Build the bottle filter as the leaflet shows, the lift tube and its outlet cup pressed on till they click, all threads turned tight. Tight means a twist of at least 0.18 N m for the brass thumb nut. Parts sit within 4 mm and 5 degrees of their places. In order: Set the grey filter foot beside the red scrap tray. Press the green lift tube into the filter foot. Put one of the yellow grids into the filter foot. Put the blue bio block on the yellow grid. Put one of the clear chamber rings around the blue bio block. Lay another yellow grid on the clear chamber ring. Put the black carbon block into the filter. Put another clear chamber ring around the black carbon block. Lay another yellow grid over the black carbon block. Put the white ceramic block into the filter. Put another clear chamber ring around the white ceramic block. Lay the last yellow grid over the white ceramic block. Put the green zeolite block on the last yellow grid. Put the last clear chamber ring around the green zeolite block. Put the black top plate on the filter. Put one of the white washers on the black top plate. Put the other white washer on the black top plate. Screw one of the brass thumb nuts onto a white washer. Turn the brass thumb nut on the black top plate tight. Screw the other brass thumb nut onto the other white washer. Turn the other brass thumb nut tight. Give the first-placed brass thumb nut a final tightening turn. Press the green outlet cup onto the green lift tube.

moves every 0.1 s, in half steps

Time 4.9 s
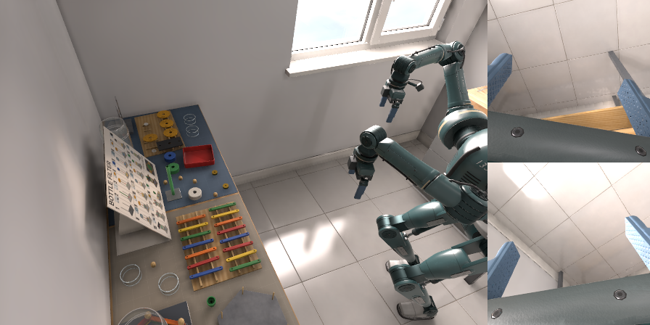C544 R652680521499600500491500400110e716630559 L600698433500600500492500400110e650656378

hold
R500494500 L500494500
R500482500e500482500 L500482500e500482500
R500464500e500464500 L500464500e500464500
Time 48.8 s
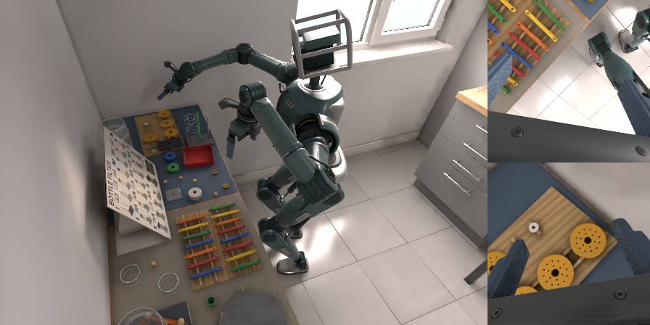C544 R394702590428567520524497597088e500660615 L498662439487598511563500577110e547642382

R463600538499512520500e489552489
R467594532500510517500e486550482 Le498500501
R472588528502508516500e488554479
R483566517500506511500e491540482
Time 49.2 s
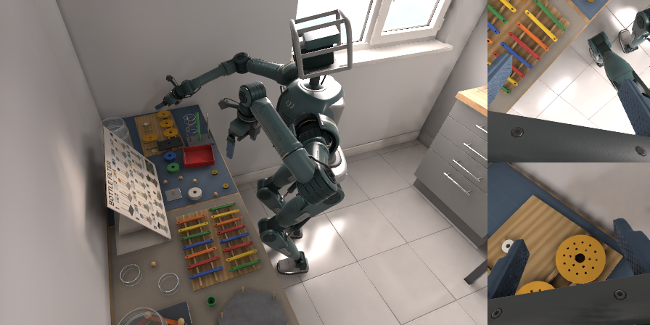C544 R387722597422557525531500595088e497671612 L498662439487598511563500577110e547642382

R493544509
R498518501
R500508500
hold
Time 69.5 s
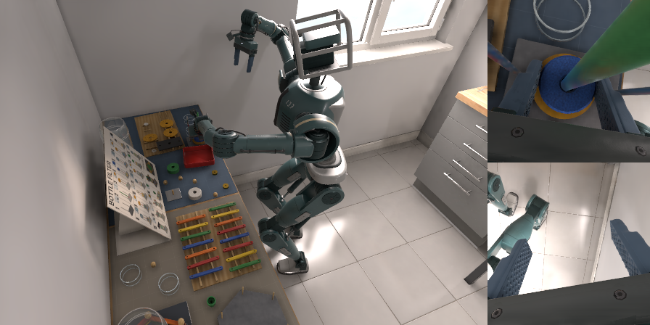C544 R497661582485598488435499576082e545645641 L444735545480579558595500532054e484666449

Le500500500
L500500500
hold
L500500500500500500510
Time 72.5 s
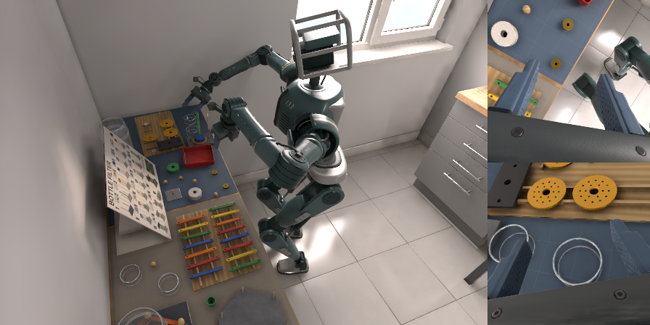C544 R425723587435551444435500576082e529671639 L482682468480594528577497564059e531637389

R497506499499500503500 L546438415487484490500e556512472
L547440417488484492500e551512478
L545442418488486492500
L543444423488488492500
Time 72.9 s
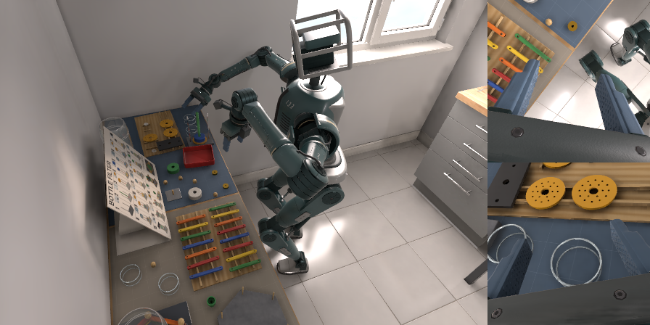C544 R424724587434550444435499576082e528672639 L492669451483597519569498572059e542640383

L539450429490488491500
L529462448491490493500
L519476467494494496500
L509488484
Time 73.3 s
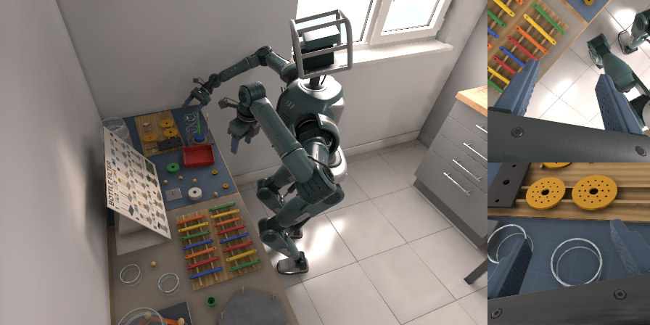C544 R424724586434550444435499576082e528672639 L498662440486598512564500577059e547643382

L502496495499498498500
hold
hold
hold
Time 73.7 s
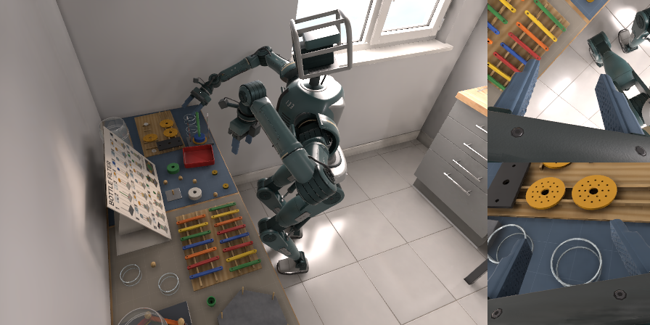C544 R424724586434550444435499576082e528672639 L498661439487598512564500577059e547643382

hold
hold
R502498499
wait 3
R500510500
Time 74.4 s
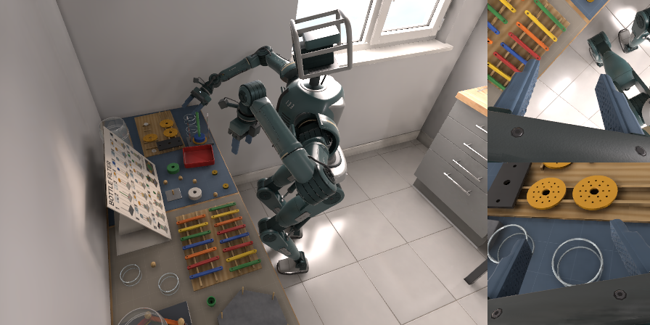C544 R425724586434550444435499576082e529671639 L498661439487598512564500577059e547643382

R500520500
R499536498
R499546498
R499552498
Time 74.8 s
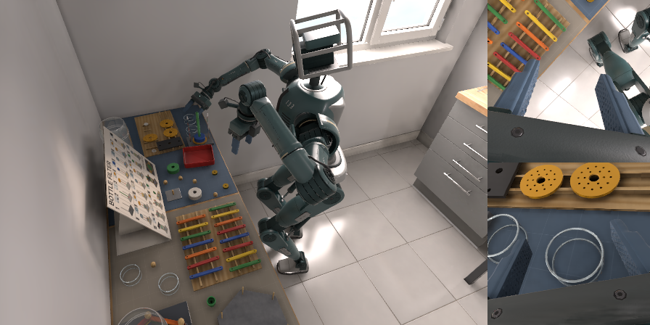C544 R424732586434550444435499576082e527675638 L498661439487598512564500577059e547643382

R498548501
R500538500
R500526500
R501512502
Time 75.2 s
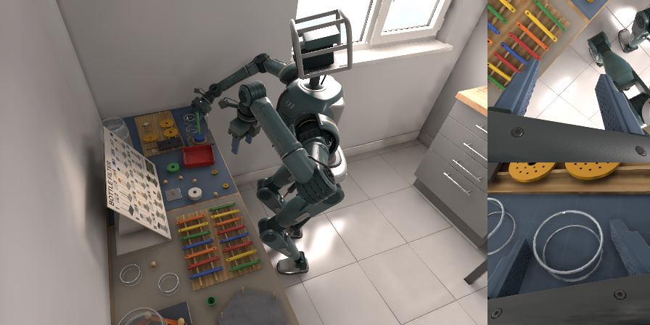C544 R424739586434550444435499576082e526680636 L498661439487598512564500577059e547643382

hold
hold
R500500500499500498478
hold
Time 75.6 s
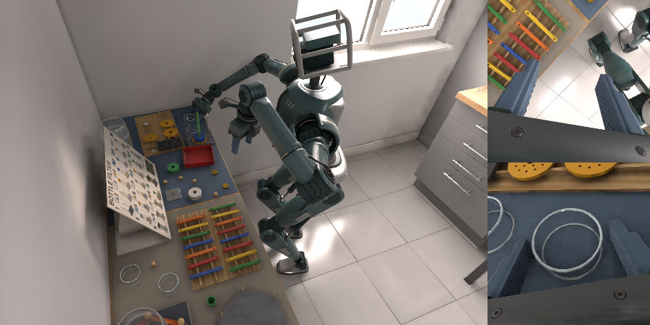C544 R424739586434550444435500576075e526681636 L498661439487598512564500577059e547643382

hold
hold
hold
hold
R499500498500500500495
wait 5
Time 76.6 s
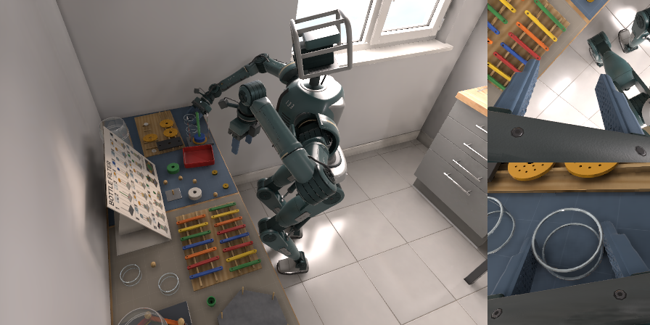C544 R424739586435550444435500576063e526681636 L498661439487598512564500577059e547643382

R500488500
R502472499
R510450487
R518432474500498500500
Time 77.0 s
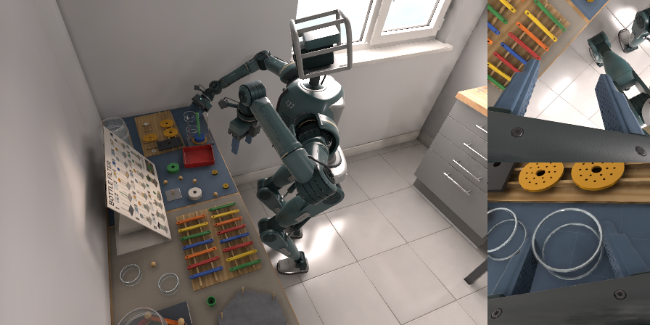C544 R426732584435550444435500576063e527677637 L498661439487598512564500577059e547643382

R525420460500496500500
R530414452500494500500
R535412446500492500500
R535412446500494500500e509440501
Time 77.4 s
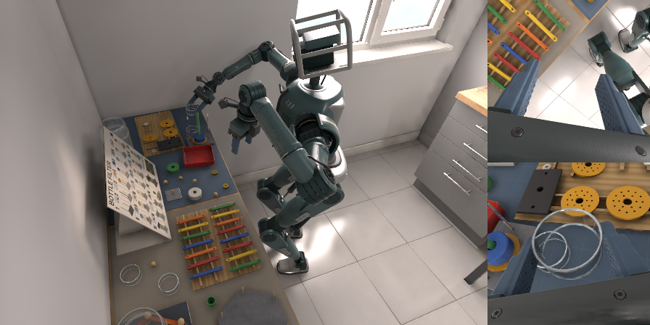C544 R432714574437550441431499573063e530666640 L498661439487598512564500577059e547643382

R535412446499494498500e514446503
R534410444500494500500e511460500
R530418450500494500500e511476502
R527428455499494498500e506482500
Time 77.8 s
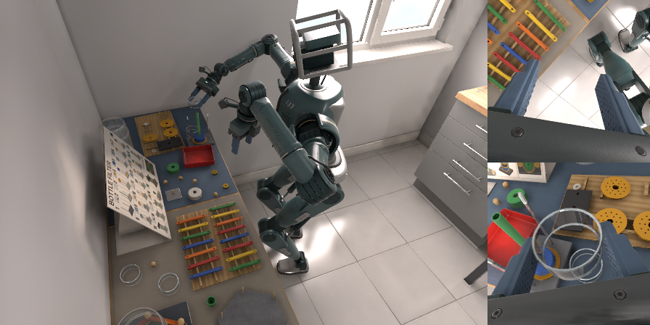C544 R439696563440551439428499570063e533657640 L498661439487598512564499577059e547643382

R519446467e504488500
R514466480498498501500
R506484489
R501494497
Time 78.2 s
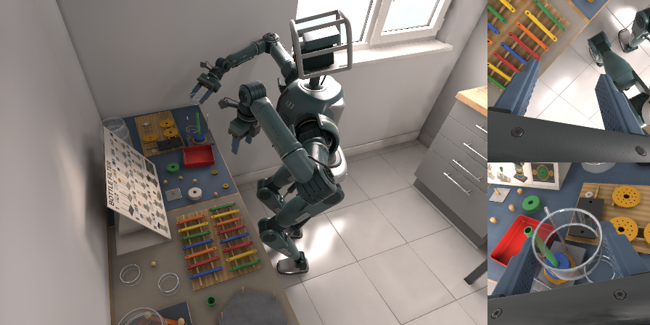C544 R442690559441550437427500569063e534655640 L498661439487598512564500577059e547643382

hold
hold
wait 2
R501502491
R503502480
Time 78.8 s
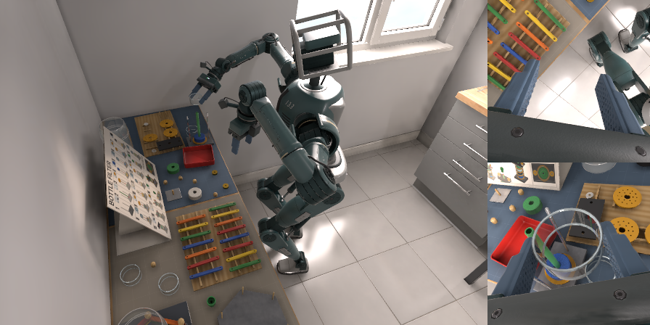C544 R442690558441550437427500569063e533655640 L498661439487598512564500577059e547643382

R506504459
R506506444
R507508435e462480479
R508506437e462488479
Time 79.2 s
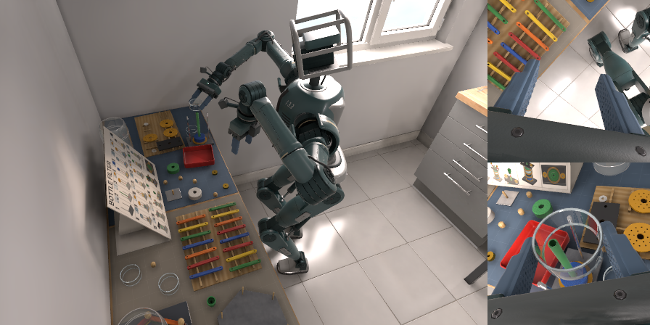C544 R443692546441550437427500569063e527651636 L498661439487598512564500577059e547643382

R507504452
R504504471
R501512487
R500524496
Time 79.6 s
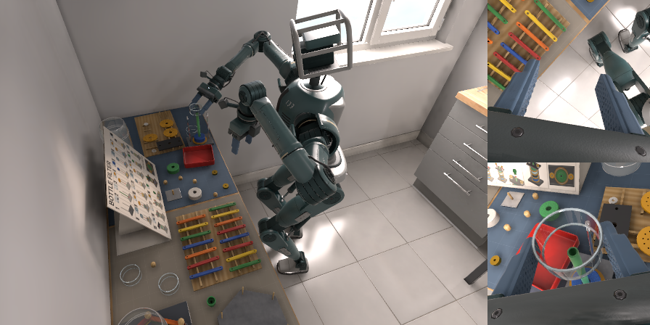C544 R444694541441550437427500569063e522650633 L498661439487598512564500577059e547643382

R501544502
R501560502
R501570502
R500570500
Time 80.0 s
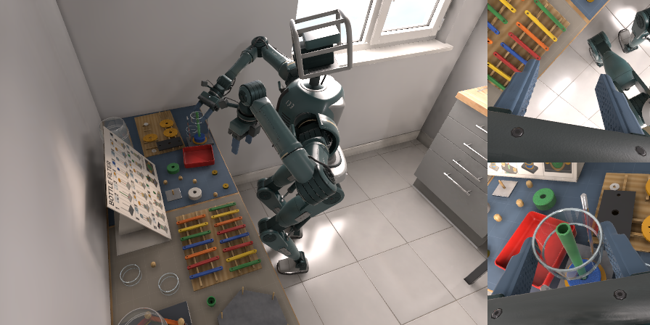C544 R444706541441550437427500569063e520657634 L498661439487598512564500577059e547643382

R500572500e488544496
R500572500
R501570502
R501566502
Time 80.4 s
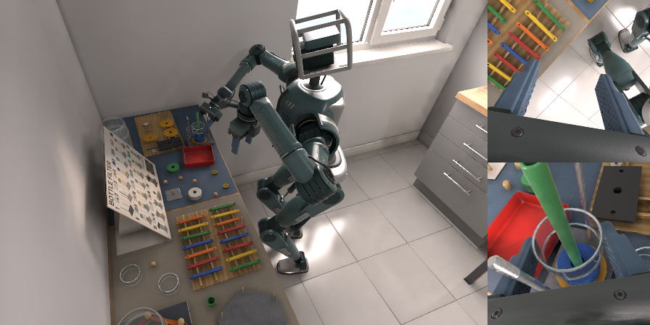C544 R444721541441550437427501569063e518667633 L498661439487598512564500577059e547643382

R501552502
R500534500
R500516500
hold
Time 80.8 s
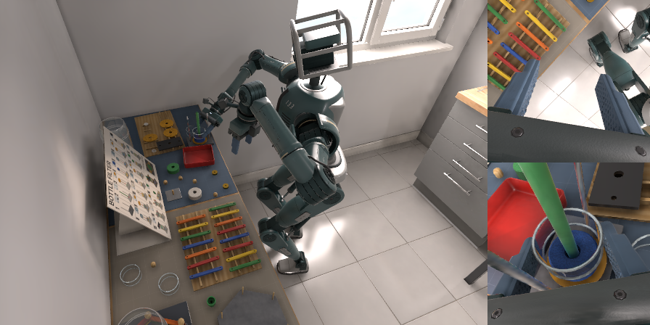C544 R444727541441550437427500569063e518674633 L498661439487598512564500577059e547643382

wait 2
R500506500
R500514500
R500522500
R502526499
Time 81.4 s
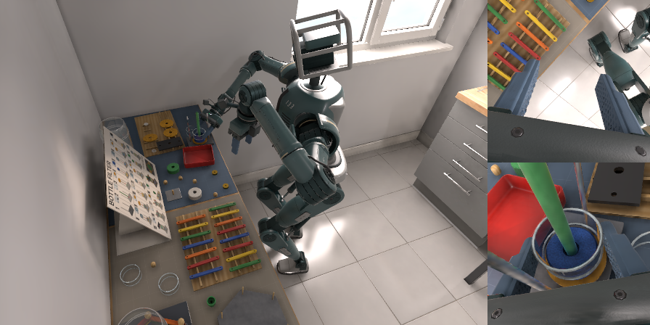C544 R444730541441550437427501569063e518676632 L498661439487598512564500577059e547643382

R500526500
R500520500e503524497
R500512500
hold
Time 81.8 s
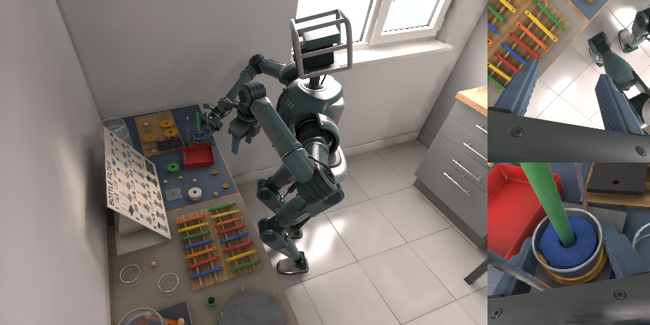C544 R444734541441550437427501569063e519680632 L498661439487598512564500577059e547642382

hold
hold
R500500500500500500511
hold
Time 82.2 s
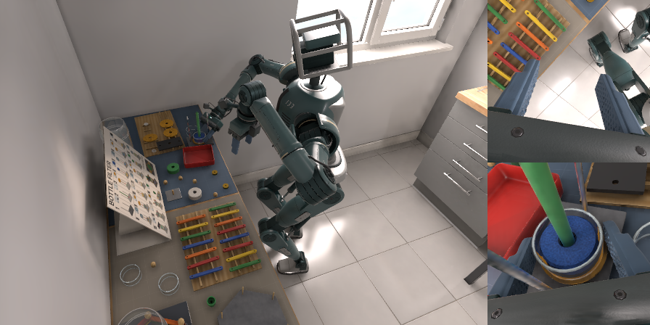C544 R444734541441550437427500569073e519680632 L498661439487598512564500577059e547642382

hold
hold
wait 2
R507494508
R518486519e526496518
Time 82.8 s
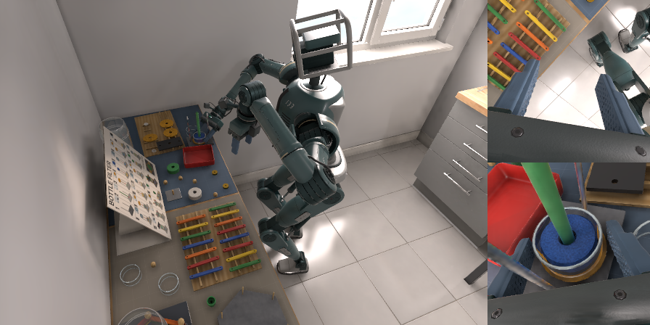C544 R445733542441550437427500569074e519680632 L498661439487598512564499577059e547642382

R534470536
R547456548500500500514
R554440556500500500500
R558430555
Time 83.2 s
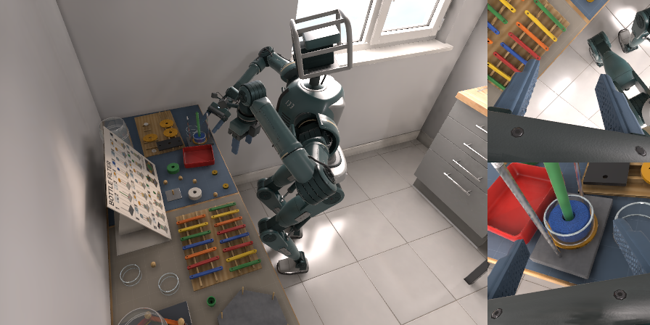C544 R455723553441550437428500569088e531673640 L498661439487598512564499577059e547643382

R553414537
R547400516
R544394502502496499500
R540394499
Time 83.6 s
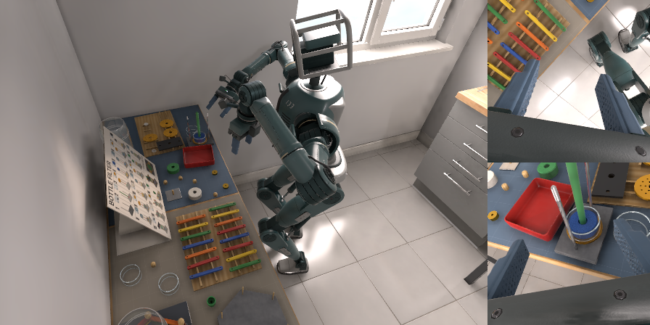C544 R465703556441551437427500568088e547666645 L498661439487598512564499577059e547643382

R523394498502494499500
R497402499501492497500
R452430497501488497500
R413462497502484499500e421466479
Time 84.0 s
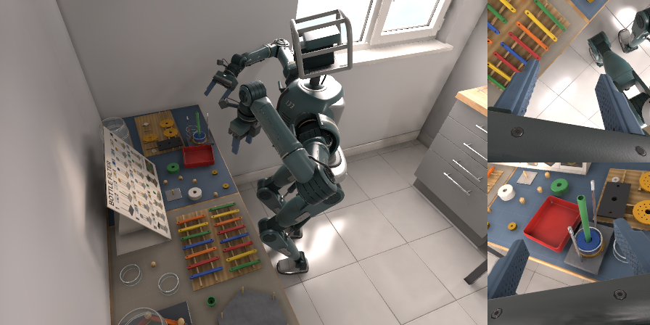C544 R461685556446553434422500563088e547664645 L499661439487598512564500577059e547643382

R392488497502484499500e407466472
R388498499502486499500e410474467
R392512499502486499500
R390526500502488499500
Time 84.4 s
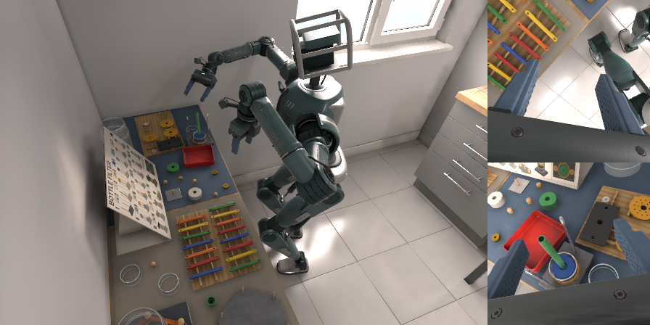C544 R438685556454554429416499554088e527658638 L498661439487598511564500577059e547643382

R401548500502492499500
R410568501502494499500
R423586500
R434596500500498500500
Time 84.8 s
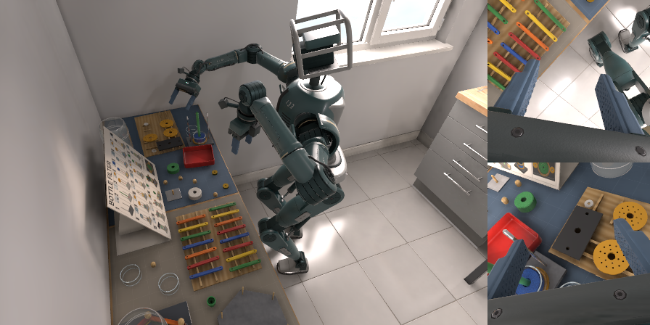C544 R420700555458555428414500550088e512664628 L498661439487598511564500577059e547643382

R438600501
R441598502
R445594502503500501500
R453588501
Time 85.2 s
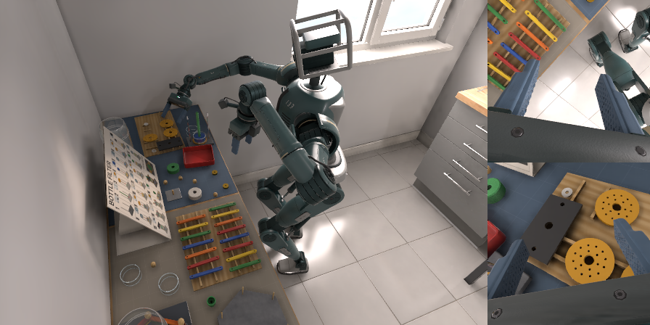C544 R407719556459555428413499549088e502676618 L498661439487598512564500577059e547643382

R470566501500500500500
R486544501
R494520502
hold
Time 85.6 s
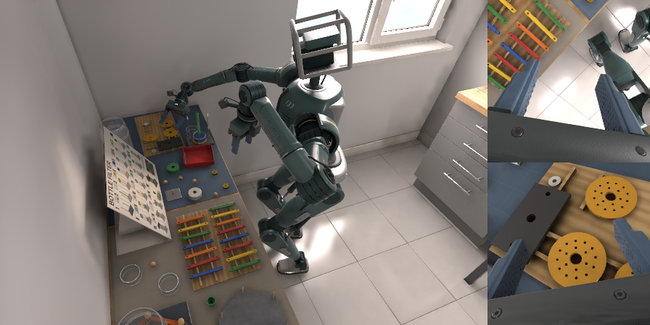C544 R404727556459555427413500549088e499682612 L498661439487598512564500577059e547643382

hold
hold
R500510500
R500522500
R502536499
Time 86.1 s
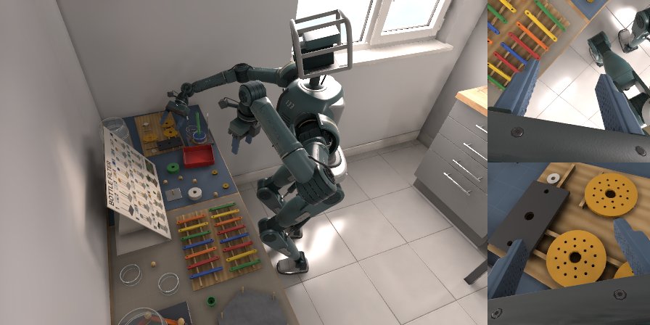C544 R404729556459555428413500550088e499683612 L498661439487598512564500577059e547643382

R501540502
R500532500
R500520500
R500510500
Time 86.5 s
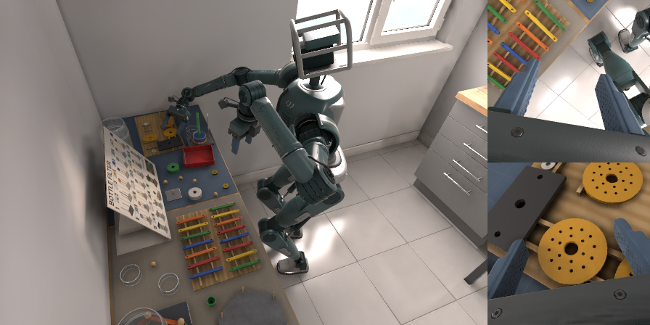C544 R404736556458555428413500550088e499687610 L498661439487598512564500577059e547643382

hold
hold
R500500500500500500479
hold
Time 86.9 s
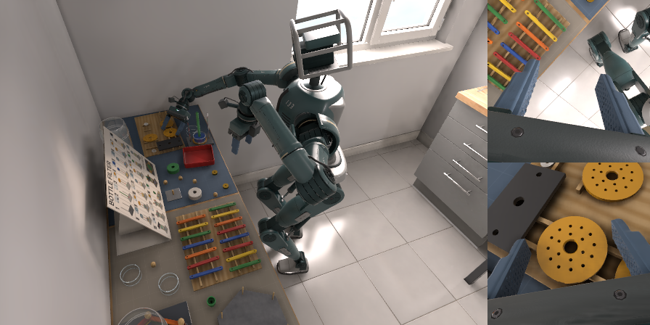C544 R404736556458555428413500550080e499687610 L498661439487598512564500577059e547643382

hold
hold
hold
hold
R500486500500500500497e498484505
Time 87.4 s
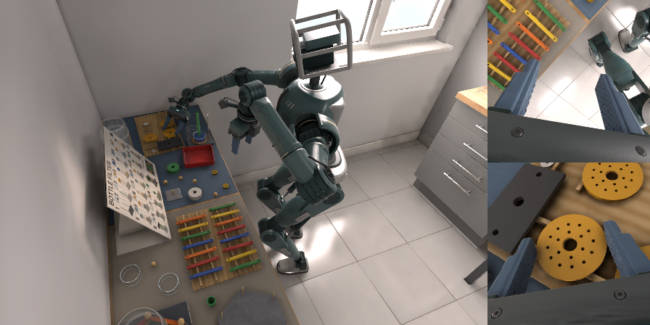C544 R404736556458555428413500550070e499687610 L498661439487598512564500577059e547643382

R500468500
R500440500
R500420500
R500400500
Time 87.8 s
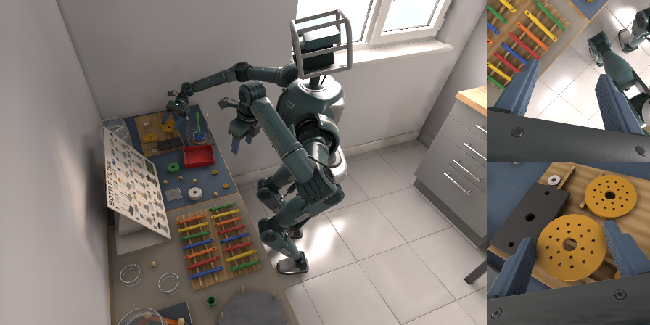C544 R404725556458555428413500550070e499680613 L498661439487598512564500577059e547643382

R503390501502502499500
R504386500500504500500
R511390502500506500500
R536404505500510500500
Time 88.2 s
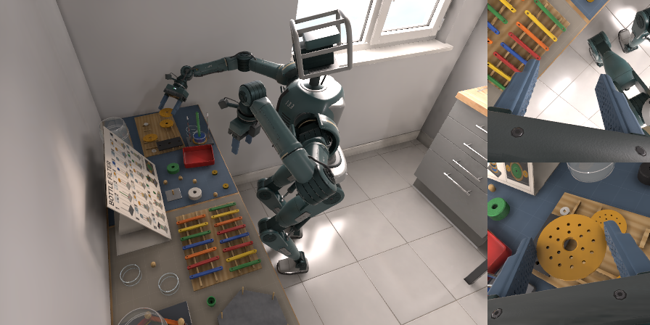C544 R406702556456555429415499552070e501668618 L498661439487598512564500577059e547643382

R563422508500516500500e560438560
R582454511500520500500
R583480510498520501500
R567496506497516499500
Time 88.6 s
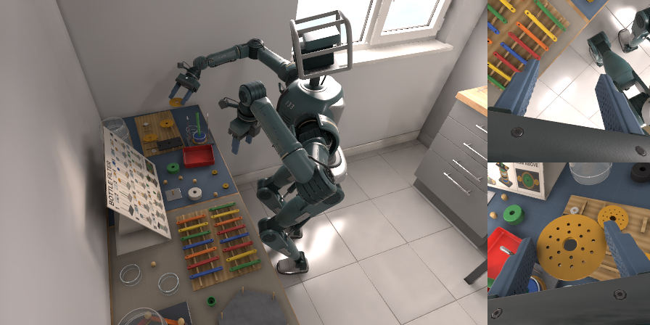C544 R421691558447555436422499563070e516658630 L498661439487598512564499577059e547643382

R544500502499510498500
R522500500
hold
hold
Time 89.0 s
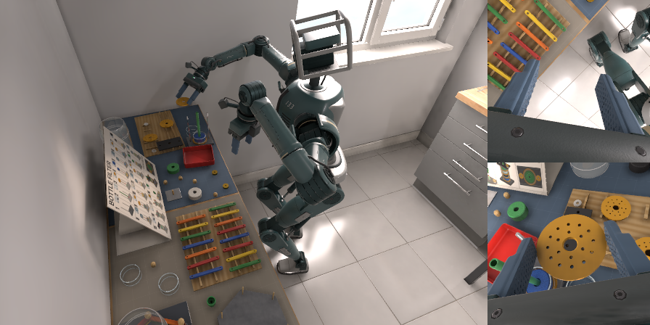C544 R427691558444555438425499566070e521656634 L498661439487598512564500577059e547643382

hold
R506502493
R512502487
R525500475
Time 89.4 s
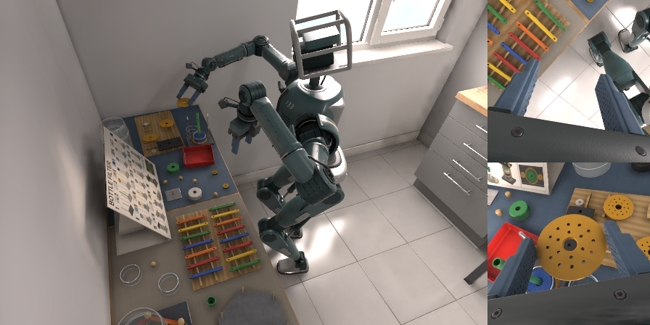C544 R428691557445555438425499566070e521656634 L498661439487598512564500577059e547643382

R538500466
R551502454
R553502449
R551502450
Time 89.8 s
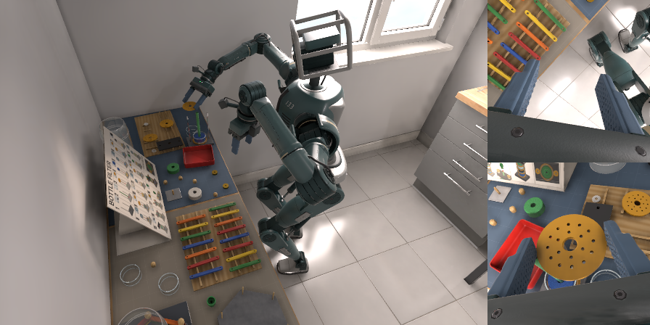C544 R437691548444555438425499566070e522653634 L498661439487598512564500577059e547643382

R545504457e500476496
R530506471
R517508483
R508508493497500499500
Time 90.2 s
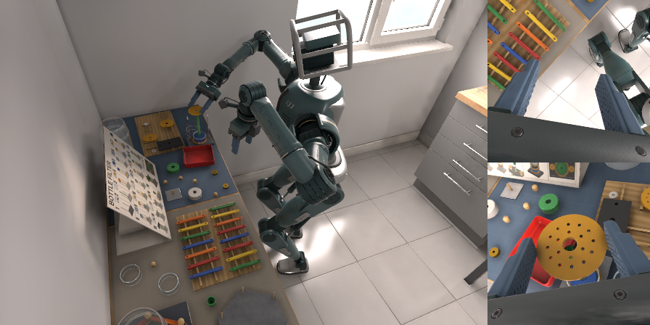C544 R444693542445555438425499566070e522649633 L498661439487598512564500577059e547643382

hold
hold
hold
R499500503502502499500
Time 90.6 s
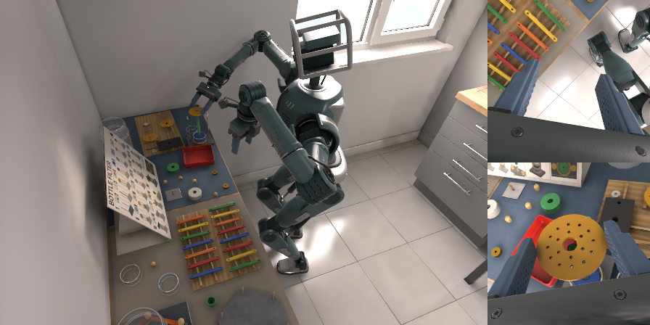C544 R445693541445555437425500566070e522650633 L498661439487598512564500577059e547643382

R499502503
R500508500
R500514500
R500520500
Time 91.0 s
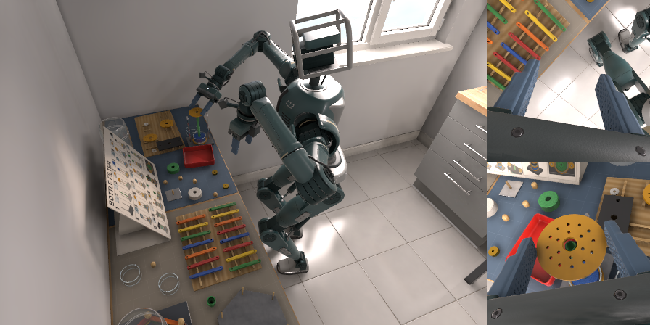C544 R444695542444555438425500567070e522650633 L498661439487598512564500577059e547643382

R500526500
R500544500
R500560500
R501572502
